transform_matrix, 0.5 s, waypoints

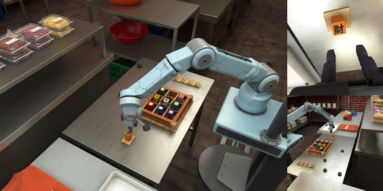R 513 450 109, -1 0 -100, 1 -100 0, 34. Camera 142 1046 938, 35 -67 -66, -88 -48 3
matrix: 1.000 0.010 -0.006 0.513 0.010 -1.000 -0.004 0.450 -0.006 0.004 -1.000 0.109; gripper: 0.034

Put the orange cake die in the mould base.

matrix: 1.000 0.010 -0.004 0.522 0.010 -1.000 0.000 0.456 -0.004 0.000 -1.000 0.100
